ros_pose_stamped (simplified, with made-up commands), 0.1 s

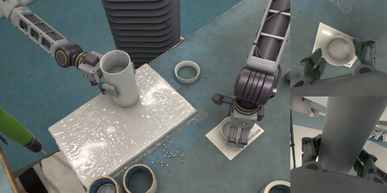R 596 28 112, 41 91 0, -91 41 1, 89. L 691 380 13, 0 0 -100, -100 8 0, 88. Camera 1044 241 742, -52 -18 -84, -14 98 -12
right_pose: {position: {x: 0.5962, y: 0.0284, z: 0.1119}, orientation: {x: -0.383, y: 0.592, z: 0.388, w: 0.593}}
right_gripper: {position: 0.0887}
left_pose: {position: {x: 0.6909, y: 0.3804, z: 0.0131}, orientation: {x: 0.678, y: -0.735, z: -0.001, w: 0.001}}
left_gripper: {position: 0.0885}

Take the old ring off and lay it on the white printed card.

right_pose: {position: {x: 0.5961, y: 0.0285, z: 0.1123}, orientation: {x: -0.382, y: 0.592, z: 0.389, w: 0.593}}
right_gripper: {position: 0.0789}
left_pose: {position: {x: 0.6912, y: 0.3806, z: 0.0100}, orientation: {x: 0.678, y: -0.735, z: -0.001, w: 0.001}}
left_gripper: {position: 0.0791}
